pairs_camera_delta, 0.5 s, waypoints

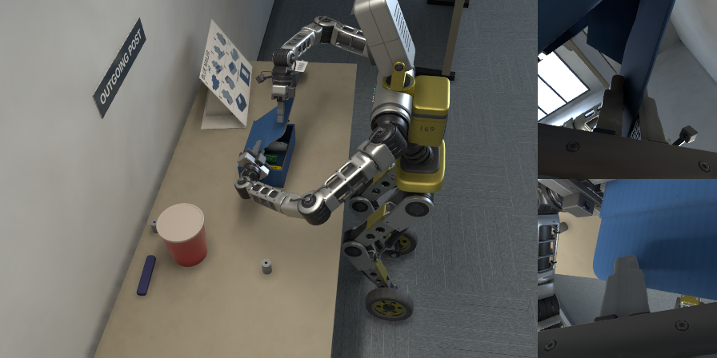R 40 -208 1869, -5 96 28, 23 -27 94, 0. L -31 -121 1942, 22 -72 65, -71 -58 -40, 9. Base. Camera 1501, -8 -67 -73

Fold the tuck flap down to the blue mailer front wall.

R: position x=+28 y=+37 z=+35 rotation rx=+1.5 ry=-1.9 rz=+5.5 | L: position x=+0 y=+0 z=+0 rotation rx=+0.6 ry=-0.1 rz=+0.1 grip=-9 | base forward=+0 left=+0 turn_left=+0.0
